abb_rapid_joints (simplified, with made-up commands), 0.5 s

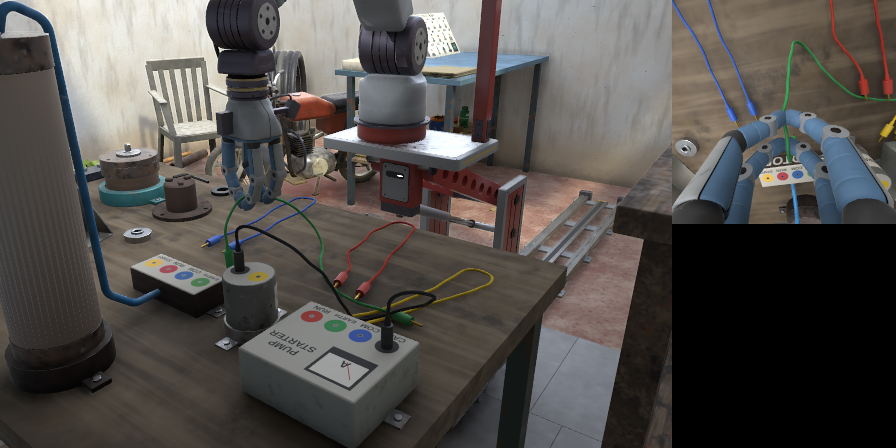R joints -11 35 103 0 42 -72, 827 102 107, 1 0 -100, 13 99 0, 0, tips 18 -3 146, 18 7 147, -18 4 148, -18 -4 147. Torso joints 421. Camera 1405 703 395, -73 -57 -38, -61 80 -1
MoveAbsJ [-10.6,34.6,102.7,-0.1,42.4,-71.7], v10, fine, tool0;
g_MoveTo 0.0;
Set_thumb [18.3,-2.6,146.2];
Set_index [18.4,7.0,146.6];
Set_middle [-18.4,4.4,147.6];
Set_ring [-18.4,-4.4,146.9];
Set_torso [421.3];

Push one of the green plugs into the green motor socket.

MoveAbsJ [-11.0,34.6,107.0,-0.1,38.1,-71.3], v60, fine, tool0;
Set_thumb [18.4,30.3,121.3];
Set_index [18.4,-39.2,108.5];
Set_middle [-18.4,-42.6,105.5];
Set_ring [-18.4,39.9,107.7];
